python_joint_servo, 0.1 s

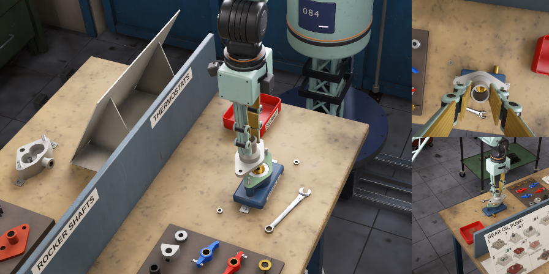R joints -7 45 90 -1 45 -83, 883 95 163, 1 -1 -100, -100 0 -1, 36. Torso joints 165. Camera 1946 617 1296, -63 -38 -68, -44 89 -9
arm.servo_j([-0.115, 0.783, 1.569, -0.012, 0.783, -1.445])
arm.gripper.move(0.036)
torso.move(0.165)

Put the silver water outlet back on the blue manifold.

arm.servo_j([-0.131, 0.783, 1.575, 0.000, 0.785, -1.439])
arm.gripper.move(0.025)
